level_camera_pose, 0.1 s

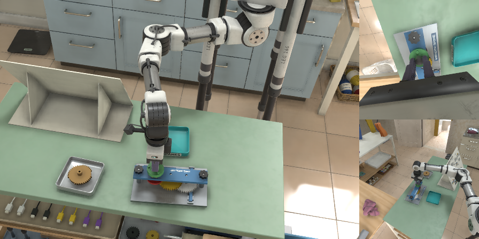R -14 1041 807, -1 100 0, 5 0 100, 19. Base. Camera 2008, 4 72 69, 100 -6 0
R496760452499600500505500600019 B500500500

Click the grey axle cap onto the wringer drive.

R496760452499600501505500600034
